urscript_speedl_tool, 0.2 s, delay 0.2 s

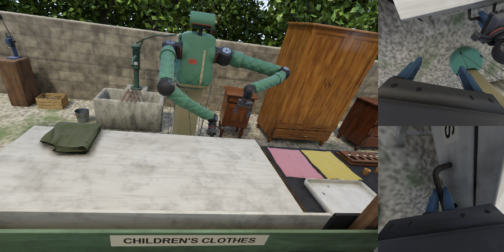R 292 854 1283, 5 80 -60, 7 -60 -80, 12. L 502 621 1397, -4 100 -1, -94 -4 34, 90. Base. Camera 1565, 6 48 87, 99 -12 0

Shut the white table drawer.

speedl(in_tool([-0.005, 0.024, 0.018, -0.02, -0.02, -0.02]), a=5) # right
rq_move(254) # right
speedl(in_tool([0.000, 0.000, 0.000, 0.00, 0.00, 0.00]), a=5) # left
rq_move(46) # left
set_base([0.000, 0.000, 0.00])
